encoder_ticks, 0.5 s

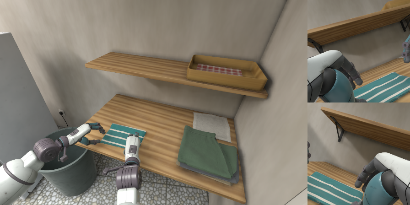R joints 21 23 -17 113 12 -29 24, 702 -121 856, 57 33 -75, 78 8 62, 34, tips 21 31 153, 30 85 155, 6 85 155. L joints 19 14 -14 113 17 -30 10, 693 79 856, 57 -36 -74, -77 9 -63, 34, tips 21 -31 153, 30 -85 154, 6 -85 154. Torso joints 501. Base. Camera 246 -394 1504, 78 26 -57, 33 -94 2
2283,2310,1856,3330,2181,1722,2320,34,21,31,153,30,85,155,6,85,155,2260,2207,1893,3334,2246,1707,2159,34,21,-31,153,30,-85,154,6,-85,154,501,0,0,2048

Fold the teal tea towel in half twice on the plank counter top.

2313,2316,1839,3323,2187,1678,2314,34,21,30,153,30,85,155,5,86,155,2285,2203,1887,3329,2230,1653,2156,34,21,-31,153,30,-85,154,6,-84,154,501,0,0,2048
